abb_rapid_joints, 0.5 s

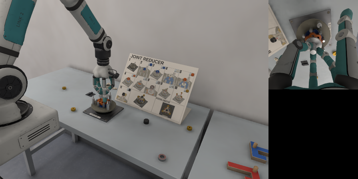R joints 1 21 117 0 42 -114, 521 -10 119, 0 0 -100, -40 92 0, 13, tips 0 -14 146, 95 -31 143, 9 12 146, -9 12 146, -89 -29 145. Torso joints 664. Base. Camera -175 -571 565, 79 43 -43, 50 -86 5
MoveAbsJ [1.2,20.9,117.4,-0.2,41.8,-114.4], vmax, fine, tool0;
g_MoveTo 13.0;
Set_thumb [0.0,-14.2,145.9];
Set_index [95.3,-30.8,143.0];
Set_middle [9.0,11.6,146.2];
Set_ring [-8.7,11.7,145.8];
Set_little [-89.5,-29.0,144.5];
Set_torso [664.4];
Set_base [0.0,0.0,0.0];

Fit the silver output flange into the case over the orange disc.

MoveAbsJ [1.2,22.0,117.8,-0.4,40.1,-114.2], vmax, fine, tool0;
g_MoveTo 0.0;
Set_thumb [0.0,-2.2,138.9];
Set_index [100.5,-32.9,139.8];
Set_middle [2.0,2.7,140.2];
Set_ring [-2.6,2.7,139.6];
Set_little [-89.1,-28.9,144.7];
Set_base [0.0,-0.1,0.0];
